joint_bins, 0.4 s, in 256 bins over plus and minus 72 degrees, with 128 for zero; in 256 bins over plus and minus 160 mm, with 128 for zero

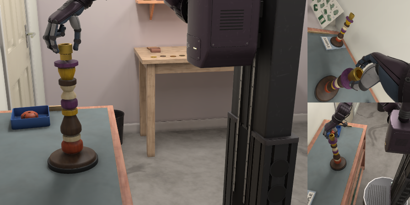R joints 131 21 -119 114 -97 50 -104, 471 31 1196, 0 0 -100, 93 38 0, 40, tips 13 13 104, 20 66 105, 5 65 105, -8 33 55, -18 33 50. Torso joints 770. Base. Camera 477 1033 1359, -22 -93 -30, -97 23 0

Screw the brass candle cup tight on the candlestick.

115 139 138 118 159 117 46 93 127 129 128 128 121 128 128 123 128 128 128 129 128 128 128 128 128 128 128
